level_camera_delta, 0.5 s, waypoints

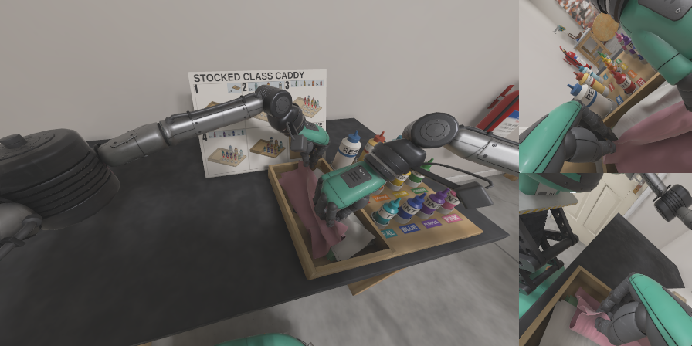R 163 326 198, 0 100 1, -97 0 -23, 0, tips 15 35 124, 20 49 125, 4 47 125, -13 47 122, -28 49 110. L 150 310 373, 9 98 15, -97 12 -22, 0, tips 15 -39 126, 23 -52 126, 4 -51 126, -12 -47 122, -28 -49 109. Base. Head -9 31. Camera 400, 2 69 72, 100 -3 0

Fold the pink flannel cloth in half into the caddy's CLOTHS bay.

R521511508499499500500t501518494i499491497m500496498r500500500l500500500 L527518509507501498500t502476491i498512496m501507496r500499500l500501500 B500500500
